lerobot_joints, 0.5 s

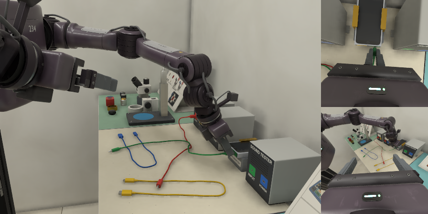R joints -29 73 53 118 -65 53 -120, 392 -258 339, 21 92 -34, 97 -24 -7, 110. L joints 85 4 -99 48 -66 -24 -28, 694 72 63, 47 18 -86, 34 -94 -1, 9. Torso joints 675. Base. Camera 590 -699 433, -13 95 -30, 99 13 0
{"right_j1.pos": -29.3, "right_j2.pos": 73.5, "right_j3.pos": 53.5, "right_j4.pos": 118.0, "right_j5.pos": -65.4, "right_j6.pos": 53.2, "right_j7.pos": -119.7, "right_grip.pos": 100, "left_j1.pos": 85.1, "left_j2.pos": 4.1, "left_j3.pos": -99.4, "left_j4.pos": 48.0, "left_j5.pos": -66.4, "left_j6.pos": -24.3, "left_j7.pos": -28.2, "left_grip.pos": 8, "t1.pos": 674.6, "forward.pos": 0.0, "left.pos": 0.0, "turn_left.pos": 0.0}

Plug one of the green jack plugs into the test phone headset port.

{"right_j1.pos": -29.3, "right_j2.pos": 74.0, "right_j3.pos": 52.9, "right_j4.pos": 117.6, "right_j5.pos": -64.8, "right_j6.pos": 53.2, "right_j7.pos": -119.5, "right_grip.pos": 100, "left_j1.pos": 84.8, "left_j2.pos": 3.2, "left_j3.pos": -100.3, "left_j4.pos": 43.9, "left_j5.pos": -62.8, "left_j6.pos": -24.0, "left_j7.pos": -31.0, "left_grip.pos": 0, "t1.pos": 674.5, "forward.pos": 0.0, "left.pos": 0.0, "turn_left.pos": 0.0}
